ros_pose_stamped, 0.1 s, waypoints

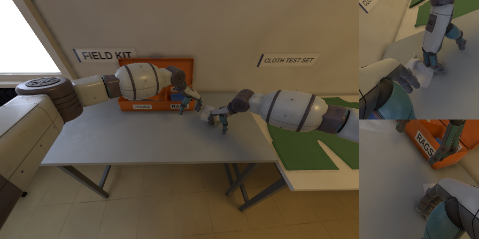R 725 -233 851, -15 -10 -98, 83 53 -18, 81, tips 21 7 153, 30 109 154, 5 109 154. L 797 -61 924, -6 11 -99, -45 88 13, 96, tips 21 1 153, 30 -116 155, 5 -116 154. Base. Head 0 45. Camera 196 0 1447, 71 0 -71, 0 -100 0
right_pose: {position: {x: 0.7255, y: -0.2332, z: 0.8510}, orientation: {x: -0.479, y: -0.873, z: 0.079, w: 0.044}}
right_gripper: {position: 0.0811}
right_thumb: {thumb_x: 0.0210, thumb_y: 0.0074, thumb_z: 0.1534}
right_index: {index_x: 0.0303, index_y: 0.1087, index_z: 0.1545}
right_middle: {middle_x: 0.0054, middle_y: 0.1091, middle_z: 0.1542}
left_pose: {position: {x: 0.7968, y: -0.0614, z: 0.9235}, orientation: {x: 0.234, y: -0.970, z: -0.062, w: 0.018}}
left_gripper: {position: 0.0963}
left_thumb: {thumb_x: 0.0211, thumb_y: 0.0006, thumb_z: 0.1532}
left_index: {index_x: 0.0297, index_y: -0.1162, index_z: 0.1549}
left_middle: {middle_x: 0.0053, middle_y: -0.1160, middle_z: 0.1545}
base: {forward: 0.0000, left: 0.0000, turn_left: 0.000}
head: {pan: 0.001, tilt: 0.786}

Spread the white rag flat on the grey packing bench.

right_pose: {position: {x: 0.7229, y: -0.2351, z: 0.8509}, orientation: {x: -0.479, y: -0.873, z: 0.079, w: 0.045}}
right_gripper: {position: 0.0870}
right_thumb: {thumb_x: 0.0210, thumb_y: 0.0042, thumb_z: 0.1534}
right_index: {index_x: 0.0303, index_y: 0.1119, index_z: 0.1545}
right_middle: {middle_x: 0.0054, middle_y: 0.1113, middle_z: 0.1542}
left_pose: {position: {x: 0.7986, y: -0.0691, z: 0.9153}, orientation: {x: 0.230, y: -0.971, z: -0.062, w: 0.017}}
left_gripper: {position: 0.0993}
left_thumb: {thumb_x: 0.0212, thumb_y: 0.0008, thumb_z: 0.1532}
left_index: {index_x: 0.0297, index_y: -0.1183, index_z: 0.1549}
left_middle: {middle_x: 0.0053, middle_y: -0.1181, middle_z: 0.1544}
base: {forward: 0.0000, left: 0.0001, turn_left: 0.000}
head: {pan: 0.006, tilt: 0.777}
